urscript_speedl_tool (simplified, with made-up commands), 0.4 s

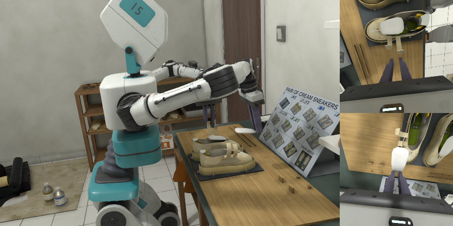R 310 429 1086, 18 98 2, -14 0 99, 14. L 153 504 1388, 0 100 0, -99 0 -15, 21. Base. Camera 635, -3 29 96, 99 10 0

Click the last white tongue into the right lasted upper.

right: speedl(in_tool([0.167, 0.125, 0.030, 0.00, 0.00, 0.00]), a=5)
right: rq_move(241)
left: speedl(in_tool([0.000, 0.000, 0.000, 0.00, 0.00, 0.00]), a=5)
left: rq_move(213)
set_base([0.000, 0.000, 0.000])
